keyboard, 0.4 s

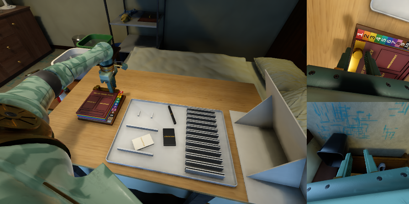R 314 906 -397, 38 91 -18, 4 18 98, 30. L -223 504 595, 0 100 0, -16 0 -99, 34. Base. Head 39 46. Camera 1361, 0 72 70, 100 0 0

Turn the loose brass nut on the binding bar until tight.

L> q6 x34
